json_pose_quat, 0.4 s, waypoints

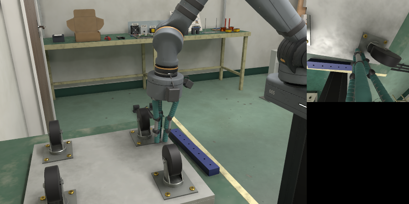R 534 -36 826, 7 -5 -100, 87 -48 9, 14. Base. Camera 754 651 1215, -26 -90 -36, -96 29 -2
{"arm": {"position": [0.534, -0.036, 0.826], "rotation": [0.042, 0.861, 0.507, 0.019], "gripper": 0.014}, "base": [0.000, 0.000, 0.000]}

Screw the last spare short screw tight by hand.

{"arm": {"position": [0.540, -0.031, 0.826], "rotation": [0.048, 0.996, 0.071, 0.002], "gripper": 0.000}}
